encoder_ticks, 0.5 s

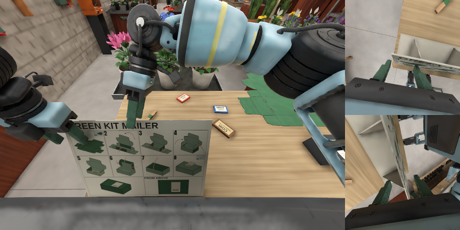R joints 128 3 -89 80 -46 85 -9, 383 103 270, -48 25 -84, -87 0 50, 60. L joints 118 68 -72 137 -75 103 -110, 338 281 234, 1 0 -100, -1 -100 0, 60. Torso joints 417. Base. Head 0 50. Camera 186 0 519, 64 0 -77, 0 -100 0
3502,2085,1032,2959,1521,3015,1940,60,3388,2825,1234,3605,1198,3223,795,60,417,0,0,2048,2049,2616

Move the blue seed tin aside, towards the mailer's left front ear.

3524,2118,1046,2879,1514,3114,1870,63,3388,2824,1234,3604,1198,3223,796,60,416,0,0,2048,2049,2616
